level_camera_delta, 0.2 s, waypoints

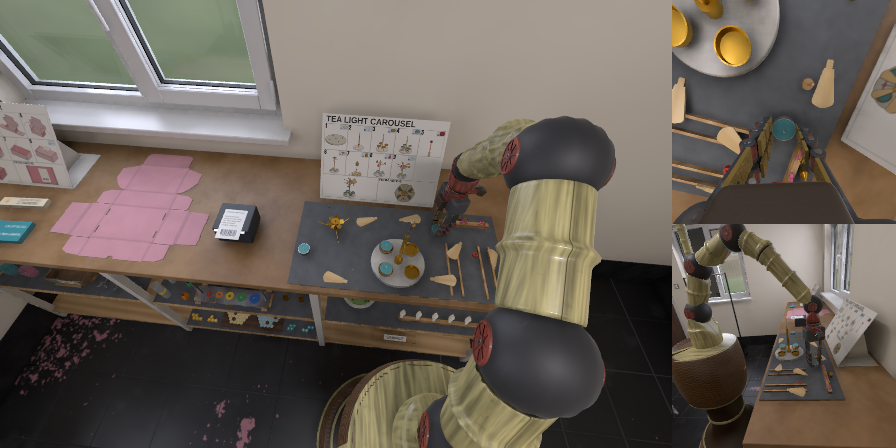R 344 821 557, 0 100 0, -22 0 97, 36. Base. Camera 865, 0 82 57, 100 0 0

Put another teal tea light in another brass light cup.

R492467493500506500491 B500500500
